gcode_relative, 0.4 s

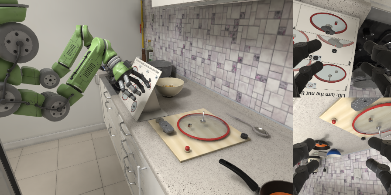R 481 -270 1134, 36 -62 -70, 87 50 0, 75, tips 18 -45 147, 18 45 146, -18 45 146, -18 -45 146. L 552 200 1134, 48 0 -88, 0 100 0, 60, tips 18 38 146, 18 -37 146, -18 -37 146, -18 38 146. Base. Camera 58 -902 1429, 54 75 -39, 80 -59 -3

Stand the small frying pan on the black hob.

T1 G91 G1 X0.0 Y0.7 Z0.2 A0.0 B0.0 C0.0 S74.5
T2 G91 G1 X0.0 Y0.8 Z-0.1 A0.0 B0.0 C0.0 S60.2
M100 (base) -6.9 -90.2 0.5
